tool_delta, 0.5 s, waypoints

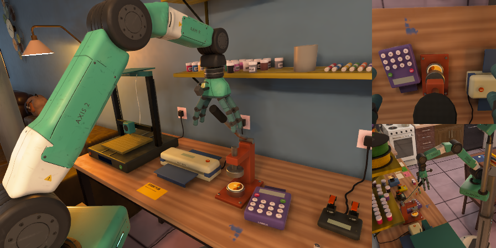R 78 245 720, 0 100 0, -76 0 65, 126, tips 18 -74 147, 18 74 147, -18 74 147, -18 -74 147. Camera 1447, -3 31 95, 100 9 0

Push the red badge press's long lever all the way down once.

R502500514500500500500
